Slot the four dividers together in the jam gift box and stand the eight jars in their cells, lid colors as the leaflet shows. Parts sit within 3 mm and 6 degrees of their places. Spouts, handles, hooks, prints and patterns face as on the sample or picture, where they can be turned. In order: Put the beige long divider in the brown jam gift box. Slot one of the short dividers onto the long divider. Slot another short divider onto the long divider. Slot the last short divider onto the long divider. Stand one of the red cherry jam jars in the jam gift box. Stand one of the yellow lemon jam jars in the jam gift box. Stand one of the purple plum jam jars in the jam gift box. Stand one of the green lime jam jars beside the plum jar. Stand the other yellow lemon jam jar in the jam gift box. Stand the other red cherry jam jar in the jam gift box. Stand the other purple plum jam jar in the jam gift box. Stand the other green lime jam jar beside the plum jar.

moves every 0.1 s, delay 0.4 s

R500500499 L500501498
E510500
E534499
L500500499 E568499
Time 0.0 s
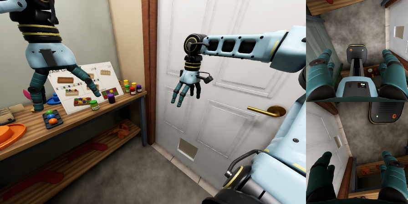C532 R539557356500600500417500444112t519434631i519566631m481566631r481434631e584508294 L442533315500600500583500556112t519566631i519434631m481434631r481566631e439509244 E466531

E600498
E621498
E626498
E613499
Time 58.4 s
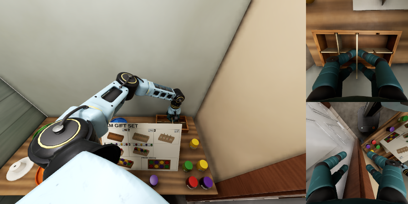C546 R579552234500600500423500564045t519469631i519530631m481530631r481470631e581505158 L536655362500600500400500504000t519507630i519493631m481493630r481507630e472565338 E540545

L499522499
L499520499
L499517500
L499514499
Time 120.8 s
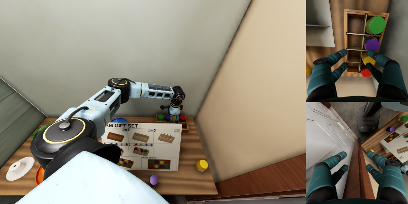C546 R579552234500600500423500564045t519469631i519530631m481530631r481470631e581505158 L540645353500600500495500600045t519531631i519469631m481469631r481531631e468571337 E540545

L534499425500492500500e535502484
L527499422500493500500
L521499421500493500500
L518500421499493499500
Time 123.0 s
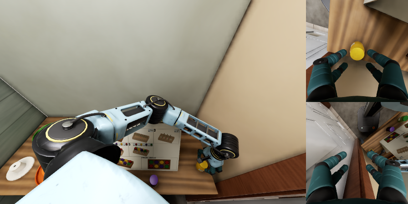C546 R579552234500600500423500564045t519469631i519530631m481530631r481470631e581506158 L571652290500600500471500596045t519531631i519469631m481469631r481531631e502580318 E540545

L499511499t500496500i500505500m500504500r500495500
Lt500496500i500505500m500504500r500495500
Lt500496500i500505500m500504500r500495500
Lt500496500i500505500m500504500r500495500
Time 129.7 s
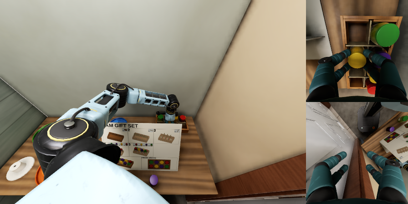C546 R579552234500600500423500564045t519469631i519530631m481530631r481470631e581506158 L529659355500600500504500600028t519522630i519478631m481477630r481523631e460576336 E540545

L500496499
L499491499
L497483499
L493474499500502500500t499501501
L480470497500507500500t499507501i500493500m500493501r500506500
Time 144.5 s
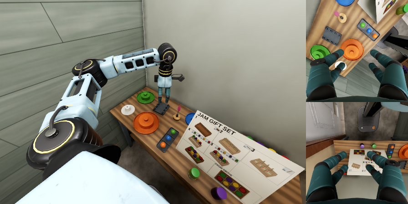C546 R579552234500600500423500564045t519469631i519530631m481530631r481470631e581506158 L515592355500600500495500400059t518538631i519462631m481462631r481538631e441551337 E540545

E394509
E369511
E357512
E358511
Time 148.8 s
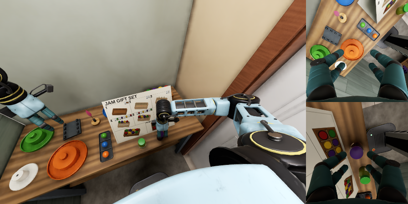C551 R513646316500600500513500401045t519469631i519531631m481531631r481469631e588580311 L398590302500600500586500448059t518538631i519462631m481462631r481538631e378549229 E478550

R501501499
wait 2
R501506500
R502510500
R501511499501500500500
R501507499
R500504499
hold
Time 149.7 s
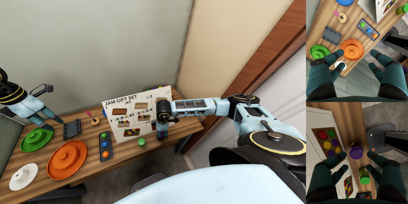C551 R513647316500600500513500401045t519469631i519531631m481531631r481469631e588580310 L398590302500600500586500448059t518538631i519462631m481462631r481538631e378549229 E478550

hold
hold
hold
R501507500500500501500
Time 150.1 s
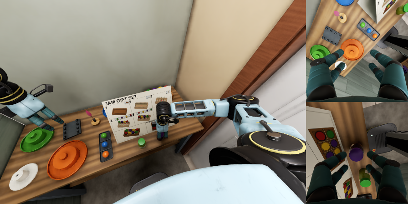C551 R513649316500600500513500401045t519469631i519531631m481531631r481469631e588581310 L398590302500600500586500448059t518538631i519462631m481462631r481538631e378549229 E478550

R502514501t500505500i500495500m500495500r500505500
R502518501
R501519501500499500500t500505500i500495500m500495500r500505500
R501517500t500505500i500494500m500494500r500506500
R501516499t500505500i500494500m500494500r500506500
R501511499t500505500i500494500m500494500r500506500
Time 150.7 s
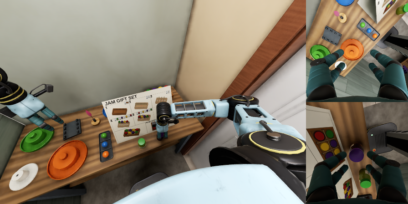C551 R514651316500600500513500401042t519471631i519529631m481529631r481471631e588582309 L398590302500600500586500448059t518538631i519462631m481462631r481538631e378549229 E478550

Rt500505500i500494500m500494500r500506500
Rt500505500i500494500m500494500r500506500
Rt500501500i500498499m500498499r500502499
R500502499t500505498i500491497m500491497r500509497
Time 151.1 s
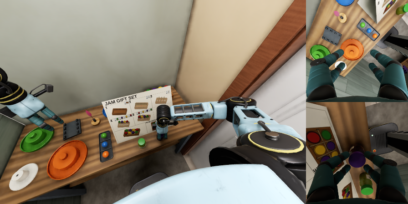C551 R514657316500600500514500401029t519477631i519522631m481522631r481478631e587584309 L398590302500600500586500448059t518538631i519462631m481462631r481538631e378549229 E478550

Rt500509497i500484494m500484494r500517494
Rt500513495i500480491m500480491r500521491
Ri500481492m500481492r500520492
Rt500511496
hold
R500494500
R500483500
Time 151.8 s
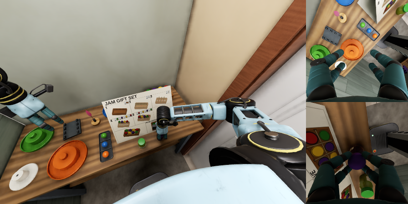C551 R514658316500600500514500401020t519482630i519518631m481518631r481481631e587584309 L398590302500600500586500448059t518538631i519462631m481462631r481538631e378549229 E478550

R500466500
R501452499
R500441498
R498436495
R492436491
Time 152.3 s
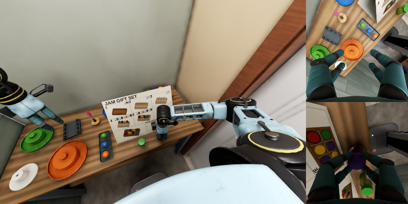C551 R514653316500600500514500401020t519482630i519518631m481518631r481481631e588582309 L398590302500600500586500448059t518538631i519462631m481462631r481538631e378549228 E478550

R485441484e485486515
R482450480e479490516
R482462480e478493515
R487475485
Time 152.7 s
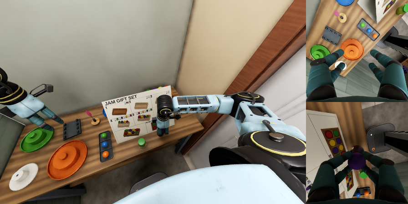C551 R513633315499600501513501401020t519482630i519518631m481518631r481481631e589576312 L398590302500600500586500448059t518538631i519462631m481462631r481538631e378549229 E478550

R492487491
hold
hold
hold
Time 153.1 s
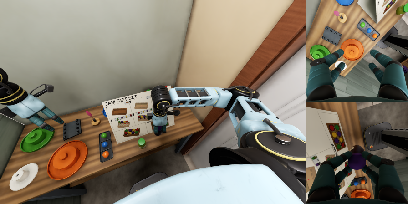C551 R507619310500600501514501401020t519482630i519518631m481518631r481481631e583574316 L398591302500600500586500448059t518538631i519462631m481462631r481538631e378549229 E478550

B501500501
B508499508
B520497521
B532496534
B538495540
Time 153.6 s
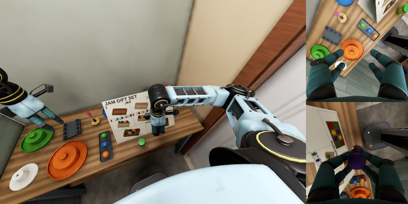C551 R506618309500600500514500401020t519482630i519518631m481518631r481481631e581574317 L398591302500600500586500448059t518538631i519462631m481462631r481538631e378549229 E478550

B538495540
B532496534
B520497522
R502499495
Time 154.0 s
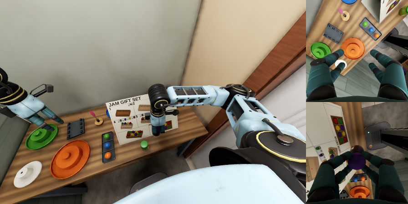C551 R506618309500600501514501401020t519482630i519518631m481518631r481481631e580574318 L397590302500600501586500448059t518538631i519462631m481462631r481538631e378549230 E478550

hold
hold
hold
hold
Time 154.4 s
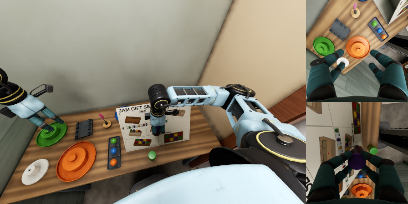C551 R506618308500600500514500401020t519482630i519518631m481518631r481481631e582574315 L398591301501600500586500448059t518538631i519462631m481462631r481538631e379549227 E478550

hold
hold
hold
R497487500500491500500
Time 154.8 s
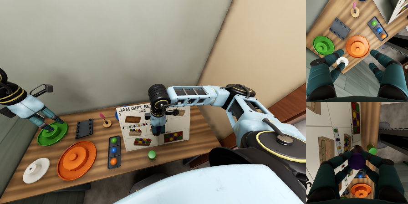C551 R506618309500600500514500401020t519482630i519518631m481518631r481481631e581574317 L398590302500600500585500448059t518538631i519462631m481462631r481538631e378549229 E478550

R493473504500482500500
R488455511500469500500i501482493m501482493r501520492e484472515
R488444518500460500500e484457516
R490438528500453500500e488446514
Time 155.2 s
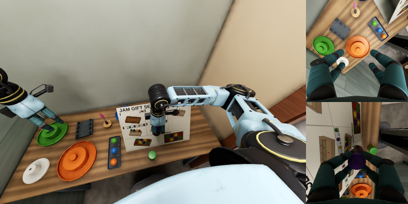C551 R506618309500600500514500401020t519482630i519518631m481518631r481481631e581574317 L398590302500600500586500448059t518538631i519462631m481462631r481538631e378549229 E478550

R494437537500450500500e494442510
R500442547500449500500e498449504
R505448555501448500500e501456500
R512460562501448500500t499510496i501482493m501482493r501520492e503470498
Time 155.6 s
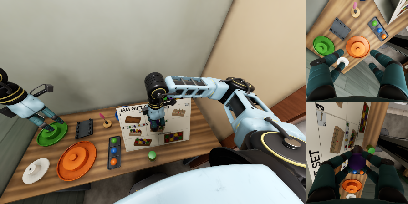C551 R503606312500600500541500409020t519482630i519518631m481518631r481481631e577567321 L398591302500600500585500448059t518538631i519462631m481462631r481538631e378549228 E478550

R519475566501448501500i501482493m501482493r501520492
R524497568501448501500i501482492m501482493r501520491
R528517567501448500500i501482493m501482493r501520492
R530534564501447500500i501482493m501482493r501520492
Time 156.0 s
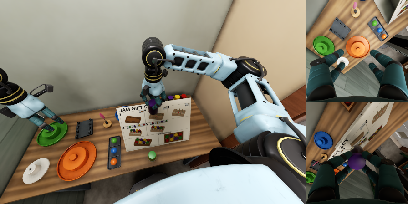C551 R502584329500600499588499452020t519482630i519518631m481518631r481481631e576547323 L398590302500600500586500448059t518538631i519462631m481462631r481538631e378549228 E478550

R531544560502448500500i501482493m501482493r501520492
R535549554502448500500i501482493m501482493r501520492
R540551547502448500500i501482493m501482493r501520492
R547553538502447500500i501482493m501482493r501520492
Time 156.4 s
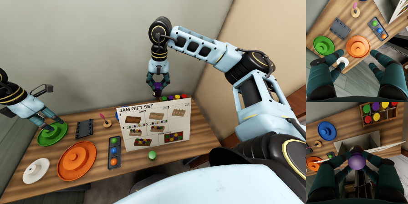C551 R509583351499600499600501509020t519481630i519518631m481518631r481482631e577548322 L398591302500600500586500448059t518538631i519462631m481462631r481538631e378549228 E478550

R552554531502447499500i501482493m501482493r501520492
R557554525502447499500i501482493m501482493r501520492
R560555520501448499500i501482493m501482493r501520492
R560554516501451500500i501482493m501482493r501520492
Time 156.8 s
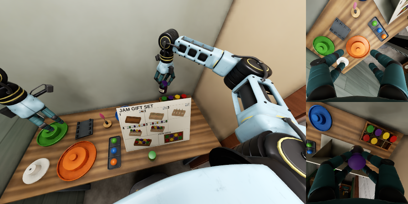C551 R520598369499600499578501563020t519482630i519518631m481518631r481482631e580554321 L398591302500600500586500448059t518538631i519462631m481462631r481538631e378549228 E478550

R556552513501454500500i501482493m501482493r501520492
R545548509501463500500i501482493m501482493r501520492
R533543506501472499500i501482493m501482493r501520492
R520535503501483499500i501482493m501482493r501520492
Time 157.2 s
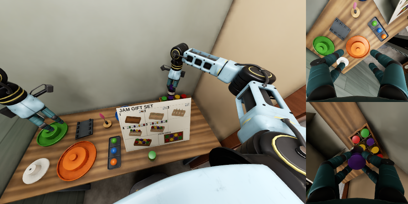C551 R538615378500600500529501596020t519482630i519518631m481518631r481482631e587559318 L398591302500600500586500448059t518538631i519462631m481462631r481538631e378549228 E478550

R511527501501491499500i501482493m501482493r501520492
R504518500500496500500i501482493m501482493r501520492
R501510499i501482493m501482493r501520492
Ri501482493m501482493r501520492
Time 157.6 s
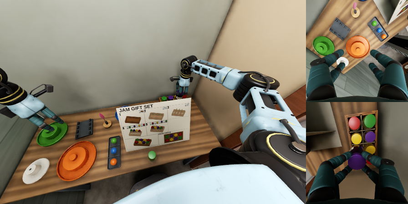C551 R552631381500600500489500599020t519482630i519518631m481518631r481482631e589563316 L398590302500600500586500448059t518538631i519462631m481462631r481538631e378549228 E478550

Ri501482493m501482493r501520492
Ri501482493m501482493r501520492
Ri501482493m501482493r501520492
Ri501482493m501482493r501520492
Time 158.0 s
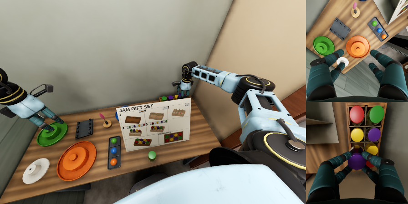C551 R554637382500600500484500599020t519482630i519518631m481518631r481482631e589565316 L398591302500600500586500448059t518538631i519462631m481462631r481538631e378549228 E478550

Ri501482493m501482493r501520492
Ri501482493m501482493r501520492
Ri501482493m501482493r501520492
Ri501482493m501482493r501520492
Rt499510497i501482493m501482493r501520492
Ri501482493m501482493r501520492
Ri501482493m501482493r501520492
Ri501482493m501482493r501520492
Ri501482493m501482493r501520492
Ri501482493m501482493r501520492
Ri501482493m501482493r501520492
Ri501482493m501482493r501520492
Ri501482493m501482493r501520492
Ri501482493m501482493r501520492
R501503499501500500500i501482493m501482493r501520492
R501509500i501482493m501482493r501520492
R502516500502500499500i501482493m501482493r501520492
R501521500i501482493m501482493r501520492
R501522499i501482493m501482493r501520492
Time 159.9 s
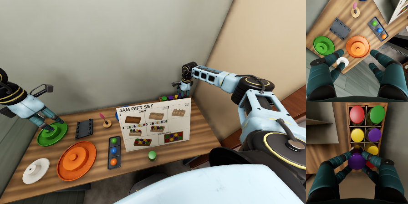C551 R554637382500600500484500599020t518481630i519518631m481518631r481482631e589565316 L398591302500600500586500448059t518538631i519462631m481462631r481538631e378549228 E478550

R501520499i501482493m501482493r501520492
R501518499i501482493m501482493r501520492
R500519499i501482493m501482493r501520492
R500520499i501482493m501482493r501520492
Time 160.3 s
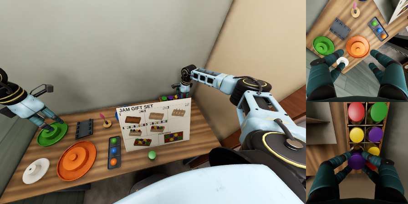C551 R554643382501600501484499599020t518481630i519518631m481518631r481482631e587567316 L398591302500600500586500448059t518538631i519462631m481462631r481538631e378549228 E478550

R500522499i501482493m501482493r501520492
R500522499i501482493m501482493r501520492
R501519499i501482493m501482493r501520492
R500513499i501482493m501482493r501520492
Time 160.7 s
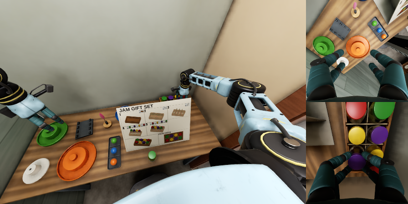C551 R555649382501600501484499599020t518481630i519518631m481518631r481482631e585569316 L398591302500600500586500448059t518538631i519462631m481462631r481538631e378549228 E478550

R500507498i501482493m501482493r501520492
Ri501482493m501482493r501520492
Ri501482493m501482493r501520492
Ri501482493m501482493r501520492
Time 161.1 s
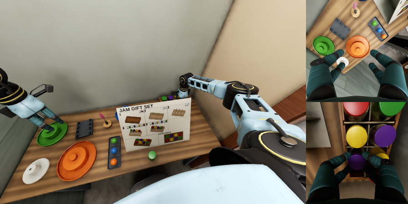C551 R555656382501600501484499599020t518481630i519518631m481518631r481482631e583572316 L398591302500600500586500448059t518538631i519462631m481462631r481538631e378549228 E478550

Ri501482493m501482493r501520492
R500502499t500508498i501486495m501486495r501515494
Rt500503499i500495498m500495498r500505498
Rt500499500i500501500m500501500r500499500
Rt500497500i500503500m500503500r500497500
Rt500496500i500504500m500504500r500496500
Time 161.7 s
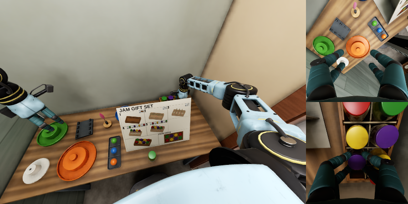C551 R555656382501600502484499599022t519481630i519519631m481519631r481481631e583572317 L398591302500600500586500448059t518538631i519462631m481462631r481538631e378549229 E478550

Ri500503500m500503500
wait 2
Ri500502500m500502500r500498500
R501499499t500499500
R501497500t500499501
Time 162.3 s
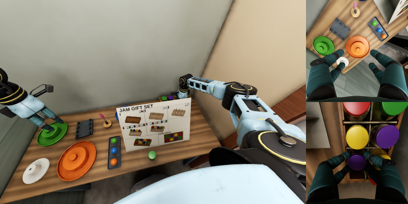C551 R554657382501600502484499599029t519477630i519523631m481523631r481477631e583573316 L398591302500600500586500448059t518538631i519462631m481462631r481538631e378549228 E478550

R501493500t500499501
R500487499500501500500
R499477498500502500500t500499500
R498467496500504500500t500494500i500506500m500506500r500494500
R494455490499511501500t500493500
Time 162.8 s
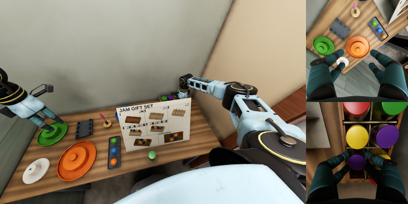C551 R555656382501600502484499599033t519476631i519525631m481525631r481475631e583572316 L398591302500600500586500448059t518538631i519462631m481462631r481538631e378549228 E478550

R488444483499520501500i500506500
R482437476499529501500m500503500r500497500
R478433471499536500500
R475431467499541500500
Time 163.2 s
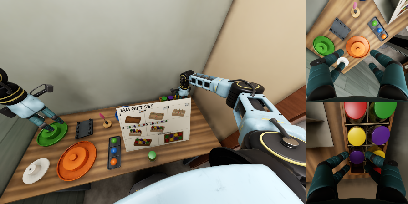C551 R554648381501600502487498599038t519473631i519527631m481527631r481473631e586570316 L398591302500600500586500448059t518538631i519462631m481462631r481538631e378549228 E478550

R474431465498543501500
R474431464498544501500
R474432463498544501500
R474434460498544500500e501481501
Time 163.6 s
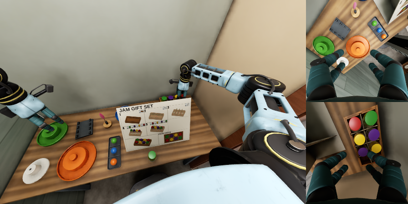C551 R547625373500600502525498597046t519469631i519531631m481531631r481469631e594561313 L398591302500600500586500448059t518538631i519462631m481462631r481538631e378549229 E478550

R474438457498544500500e500481502
R473452449499545500500
R471471442499547500500
R470498438499548500500
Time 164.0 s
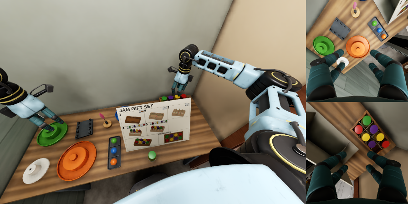C551 R538602361499600501568500573046t519469631i519531631m481531631r481469631e597555312 L398591302500600500586500448059t518538631i519462631m481462631r481538631e378549229 E478550

R470521437498548500500
R470538438498547501500
R471548440498546501500
R471552442499545501500
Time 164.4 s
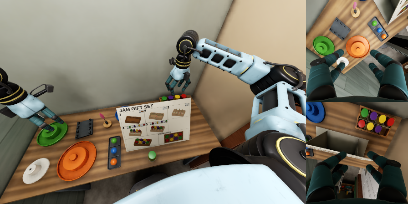C551 R529590344500600501595500530046t519469631i519531631m481531631r481469631e597552312 L398591302500600500586500448059t518538631i519462631m481462631r481538631e378549229 E478550

R472554442499544501500
R472554443499543501500e477523512
R472555443499543501500e471527513
R472554443499543501500e466531513
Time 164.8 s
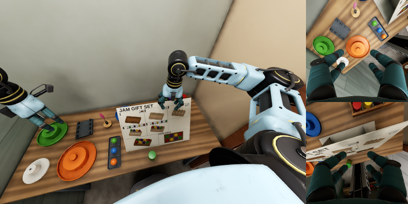C551 R520604325500600501598500478046t519469631i519531631m481531631r481469631e595556313 L398591302500600500586500448059t518538631i519462631m481462631r481538631e378549229 E478550

R472554444499543501500e461537510
R474552446499542501500e460539506
R475551449499540501500e461542500
R480547458499533501500
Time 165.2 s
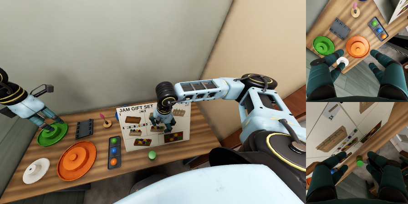C551 R510622307500600501576500435046t519469631i519531631m481531631r481469631e586565318 L398591302500600500586500448059t518538631i519462631m481462631r481538631e378549229 E478550

R485541467500525501500
R491533479500516501500
R495525488
R498517495500504501500
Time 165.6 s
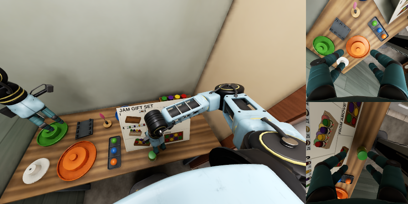C551 R502639291500600500540500408046t519469631i519531631m481531631r481469631e573578319 L398591302500600500586500448059t518538631i519462631m481462631r481538631e378549229 E478550

R500510498
hold
R501502499500500500500
hold
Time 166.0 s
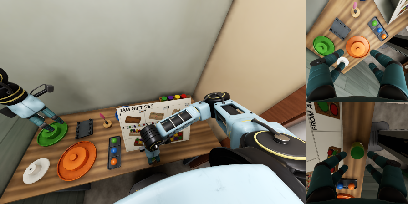C551 R499648285500600500527500404046t519469631i519531631m481531631r481469631e569585316 L398591302500600500585500448059t518538631i519462631m481462631r481538631e378549229 E478550

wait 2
R502508500500499500500
R504514500501498500500t500505500i500495500m500495500r500505500
R504519500
R503519499t500505500m500495500
